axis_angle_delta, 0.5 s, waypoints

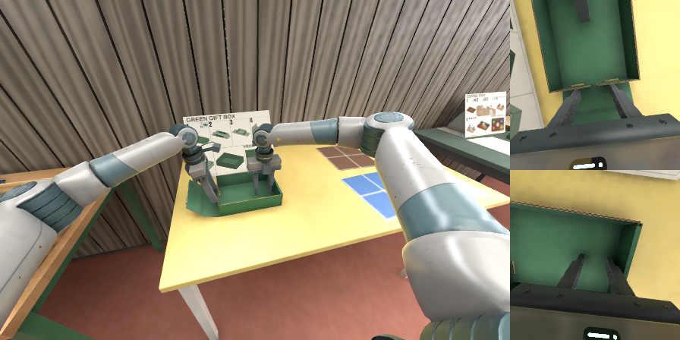R 656 -226 15, 0 0 -100, -7 -100 0, 50. L 670 -20 46, -2 -22 -97, -100 7 0, 67. Base. Head -17 35. Camera 137 -27 517, 78 -24 -58, -30 -95 0

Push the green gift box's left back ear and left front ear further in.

right position: 0.0 0.0 -1.1; rotation: -0.90 0.42 -0.03 0.3; gripper: 5.0
left position: -0.1 -3.4 0.0; rotation: 0.05 -0.59 0.80 0.5; gripper: 9.2
base: 0.0 0.0 0.0
